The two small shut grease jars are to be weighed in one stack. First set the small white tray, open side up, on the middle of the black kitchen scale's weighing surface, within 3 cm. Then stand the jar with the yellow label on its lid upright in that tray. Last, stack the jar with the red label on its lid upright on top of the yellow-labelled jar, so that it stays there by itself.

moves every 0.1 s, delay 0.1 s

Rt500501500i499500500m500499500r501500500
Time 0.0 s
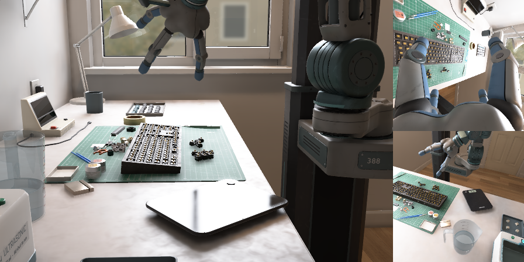C513 R485509501467564569559457568160t500407658i593500658m500593658r407500658e568451458

R490504498497500501500t500512500i488500500m500488500r512500500
R474510495494500501500
R462517493490500502500t500511499i489500499m500489499r511500499
R456521493487500503500t500500499i499500500m500499500r501500500
R455522494486499503500t500511501i484500502m500484502r516500502
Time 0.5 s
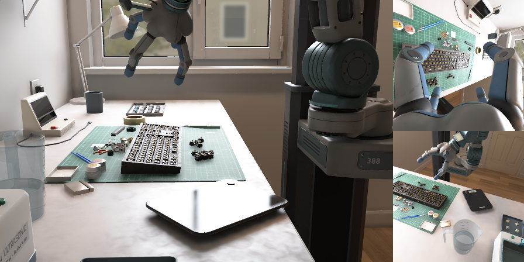C513 R473515498465570562560466572142t500420657i581500658m500581658r419500658e560452459

R455524494485499503500t500504500i496500500m500496500r504500500
R457526493483499504500t500514502i480500502m500480502r520500502
R458527492482500504500t500499500i503500499m500503499r497500499
R458527491482500504500t500497500i505500499m500505499r495500499
R459529490482500503500t500494499i509500498m500509498r491500498
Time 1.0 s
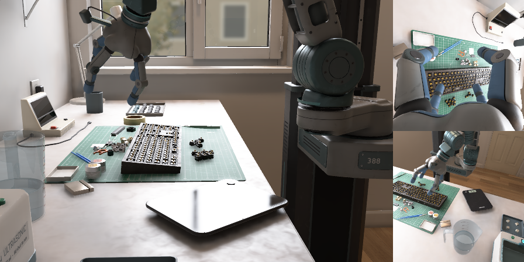C513 R452527494462582542562488578119t500429659i568500660m500568660r432500660e543455464

R461530489483499503500t500497499
R461530487483499504500
R462531485483500503500
R463532484484500503500
R465532484485500503500
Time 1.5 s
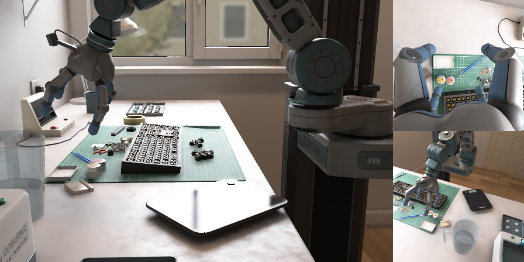C513 R428545487458590514562517576134t500423658i577500658m500577658r423500658e526463472

R468532482486500502500
R474530484490500502500
R482527487
R490519491498499501500
R496510496
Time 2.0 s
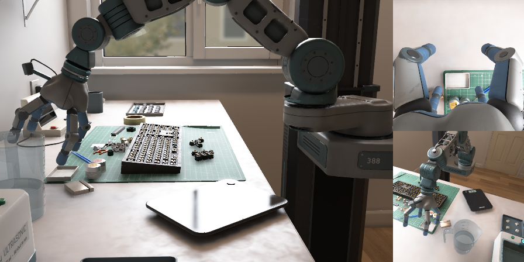C513 R415561478456590500562531572135t500423657i577500658m500577658r423500658e511474477

R499504500
hold
hold
hold
R498507500
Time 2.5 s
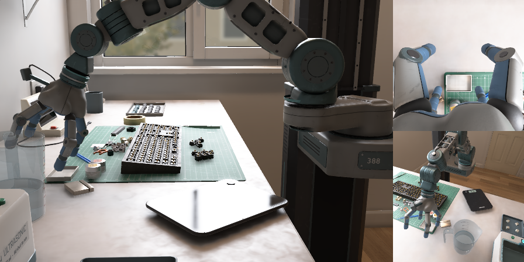C513 R414563478455590499562532572135t500423657i577500658m500577658r423500658e510476477

R497513499
R497515499500499500500
R499512499t500506500i495500500m500495500r505500500
R500510500t500512500i488500500m500488500r512500500
R500509500t500512500
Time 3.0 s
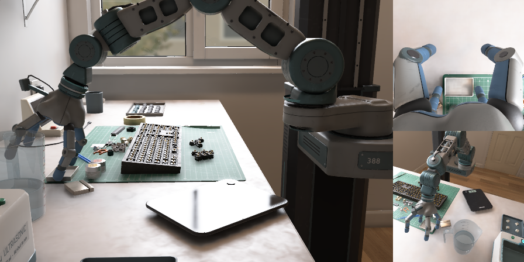C513 R413568478456590498561531573133t500424657i576500658m500576658r424500658e507479477

Rt500501500i496500500m500496500r504500500
Rt500501500i497500500m500496500r503500500
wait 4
R501500499
R501497499
R505489500
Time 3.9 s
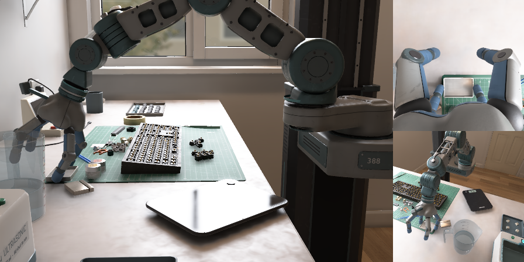C513 R413570478456590499561531573115t500434658i565500658m500568657r431500657e507480477

R512480501
R524473500500498500500
R535472497500495500500
R544475491500492500500
R548478487500491500500
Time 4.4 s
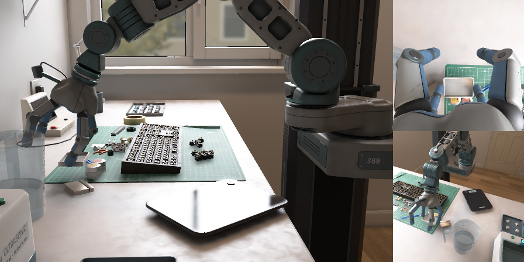C513 R423560477455589497558532575115t500434658i565500658m500568657r431500657e517470476

R549482483500490499500
R549486480500489499500
R548489477500489499500
R548491475500489499500e539484493
R547494473500488499500e538487493
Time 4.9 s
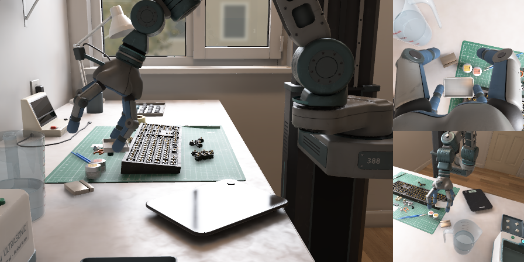C513 R448551467456589489543532584115t500434658i565500658m500568657r431500657e539456472

R546496471500488499500e537491492
R545498468500488499500
R544500467500488499500
R542503466500489499500
R541505463500489499500
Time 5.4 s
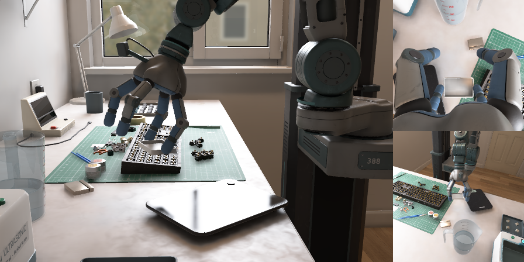C513 R473549451459589480524532592115t500434658i565500658m500568657r431500657e559452467

R538508462500489499500
R535510461500490499500
R531514460500491499500
R526518461500492500500e503501482
R518521468e496502478
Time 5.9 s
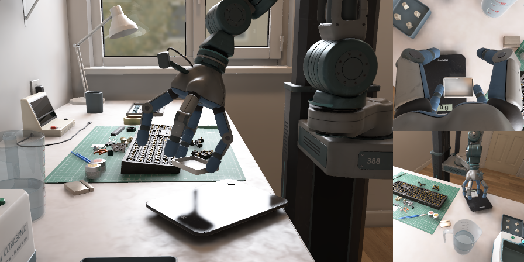C513 R492554430464589473507532595115t500434658i565500658m500568657r431500657e571451461

R510520477e492503480
R504514489500500500500e493504488
R501508496e496503494
hold
hold
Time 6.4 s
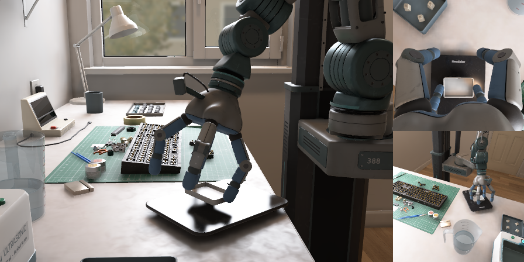C513 R498562420465589471503532595115t500434658i565500658m500568657r431500657e568452453

hold
hold
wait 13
R500504500
R499507499500500499500
R499507499
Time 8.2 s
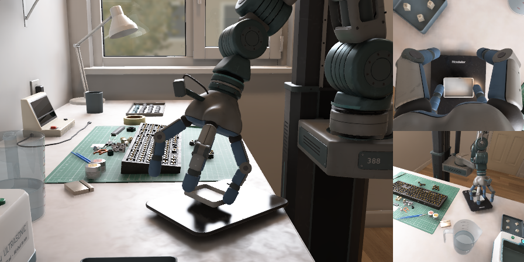C513 R498564420466589471503532595115t500434658i565500658m500568657r431500657e567453453

R499504500
R500503500
R500503500e501502496
Rt500497500i503500500m500500501r500500501
R501500500t500493500i508500500m500505500r496500500
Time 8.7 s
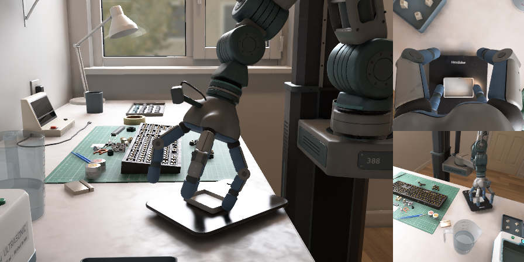C513 R497566420466590471504532595115t500434658i565500658m500568657r431500657e565454452

R500499501t500490500i511500500m500508500r493500500
Rt500492500m500507500r493500500
hold
hold
hold
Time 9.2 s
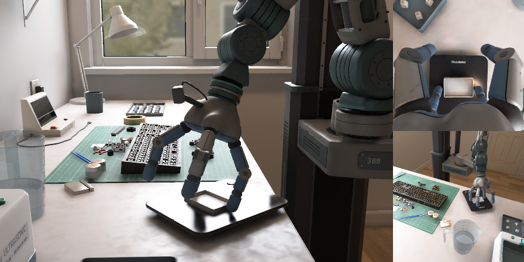C513 R497566420466590471503532595133t500424658i576500658m500576658r424500658e565454452

hold
hold
R493491507501500500500
R486483514502500501500t500505500i495500500m500495500r505500500
R476483524504501503500t500512500i489500500m500489500r511500500
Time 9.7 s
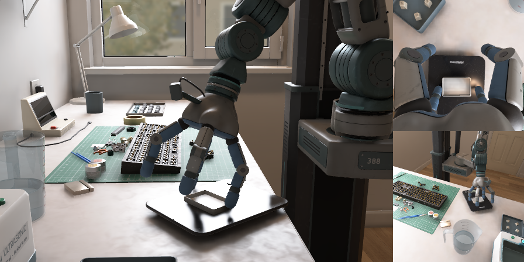C513 R496564421466590472503531595134t500424658i576500658m500577658r423500658e566453452

R469489530507502505500i489500500m500489500
R465493534509503505500t500511500i489500500m500489500r511500500
R465496534511503504500t500512500i489500500m500489500r511500500
R465497534512503504500t500512500i489500500m500489500r511500500
R465498533513502503500t500512500i489500500m500488500r511500500
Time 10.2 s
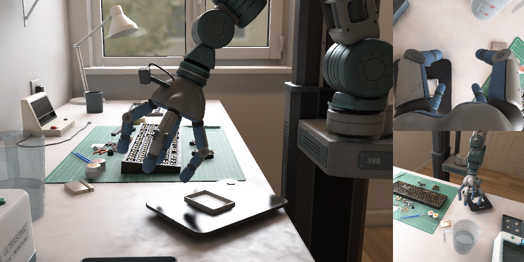C513 R478558439459590487505516599100t500442658i561500658m500561658r439500658e562454455

R464498534514503501500t500511500i488500500m500488500r511500500
R464499534514503500500t500505500i489500500m500489500r512500500
R463499534513503499500t500505500i495500500m500495500r505500500
R464499534513503497500i496500500m500495500r505500500
R464501534512503496500t500505499i495500499m500495499r505500499
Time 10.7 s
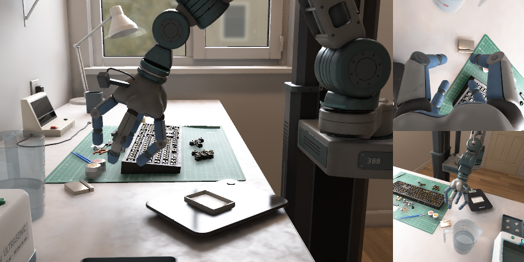C513 R459558458459590512510492599074t500454658i547500658m500547658r452500658e547458455

R464502534511502495500t500501499i499500499m500499499r502500499
R465503534509502495500i499500500m500499500r501500500
R467506531507502495500t500498500
R474510524505501497500
R482513517
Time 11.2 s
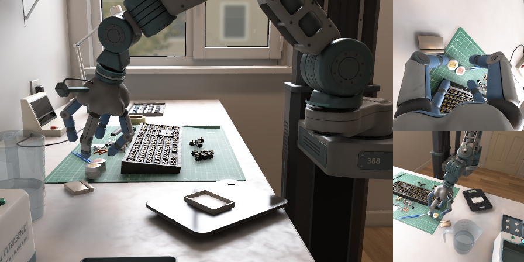C513 R441560476469591528512474596070t500456657i545500658m500544658r455500658e527468458

R491510509501500500500
R497506504
hold
hold
hold
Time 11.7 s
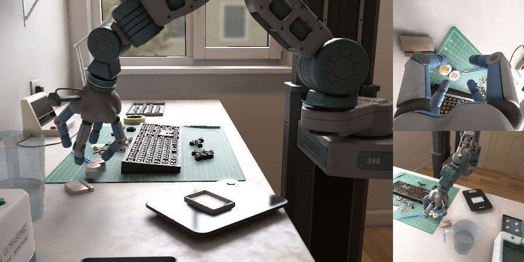C513 R438564480470591530512473595070t500455657i545500658m500544658r455500658e520472460

hold
R501506500
R503512501
R503514501
R501512500t500505501i493500500m500494500r507500500
R500509500t500511501i487500500m500488500r513500500
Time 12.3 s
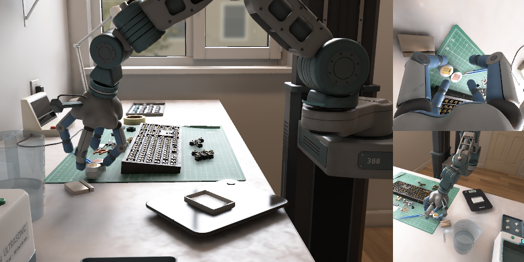C513 R438568480469591530512473595070t500455657i545500658m500544658r455500658e520473460

R500505500t500512500i487500500m500487500r513500500
Rt500506500i496500500m500495500r505500500
Rt500503498i495500498m500495498r506500498
Rt500506497i492500496m500493496r510500495
Rt500508497i489500496m500490496r513500495
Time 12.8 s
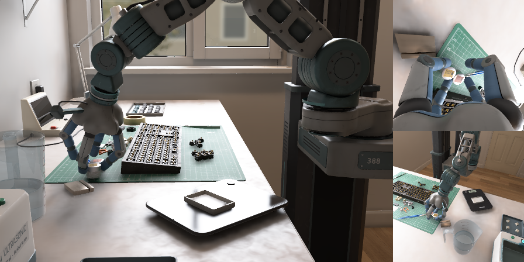C513 R438570480469591530512473595049t500465658i533500658m500533657r465500658e519474459

hold
Rt500507498
R500498499i499500499
R504490497
R509482492500499500500
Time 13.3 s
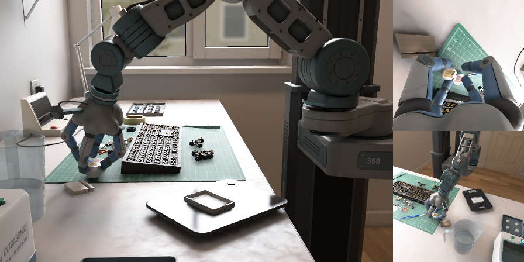C513 R438570480470591530512473595039t500466657i523500654m500523654r467500657e519474459

R519479484500493500500
R527481478500487500500
R531485474500483500500
R531489474500482500500
R530492475500482500500
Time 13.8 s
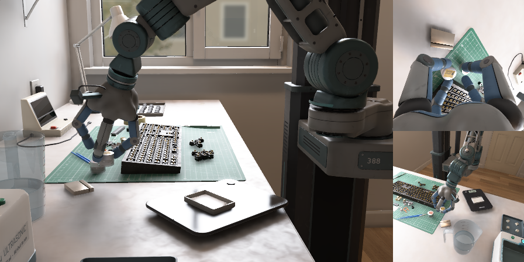C513 R449561470464590524496473596038t500466657i523500653m500523654r467500657e533464456

R530494476500482499500
R529495476500482499500
R527496477499482499500
R526496478499482499500
R526497478500482500500
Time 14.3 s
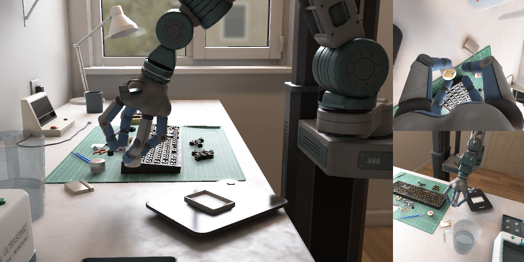C513 R464558457458590511464473589038t500466657i523500653m500523654r467500657e550457455

R527497477500482500500
R527498477500481499500
R527498477500481499500
R528499477500482500500
R529499475500482500500
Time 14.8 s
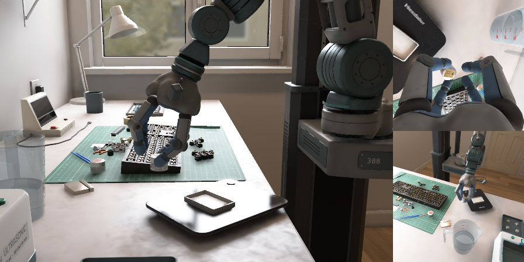C513 R479556444458590496435473571038t500466657i523500653m500523654r467500657e563453455

R530500474500482499500
R532502473500482499500
R532505472500483499500
R527509476500488500500e512500493
R520513483499494500500e506501490
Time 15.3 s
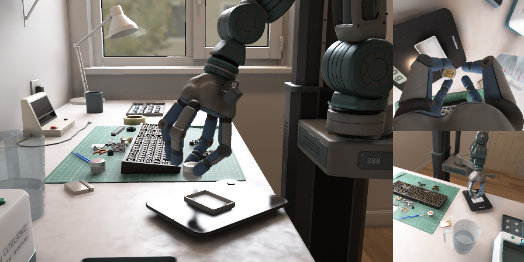C513 R495557429461590483416473546038t500466657i523500653m500523654r467500657e574451455

R511511491e501502492
R503506497500500499500
hold
R500500500
hold
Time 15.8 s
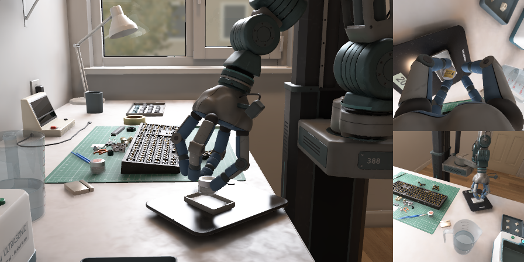C513 R501561424463591480413473542038t500466657i523500653m500523654r467500657e575452452

hold
R500505500
R501509500
R501509500
R501507500500500501500e498503495
